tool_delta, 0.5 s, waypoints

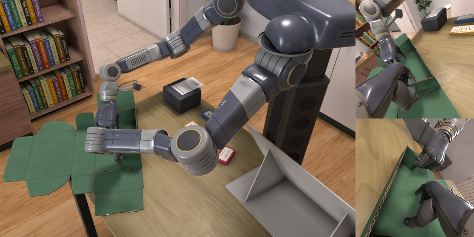R -249 886 935, 0 100 0, -10 0 -100, 49, tips 17 3 125, 15 91 126, 6 44 74, -10 40 66, -21 39 59. L -197 862 798, 14 99 3, 14 1 -99, 0, tips 15 -37 105, 20 -51 107, 6 -45 63, -10 -43 56, -22 -42 51. Base. Camera 903, -1 65 76, 100 1 0

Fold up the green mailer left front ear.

R503498520500501500486t499510500i500491500m500500497r500500497l501500497 L497500502500500500500t506485492i503515488m500500500r500500500l501501501 B500500500
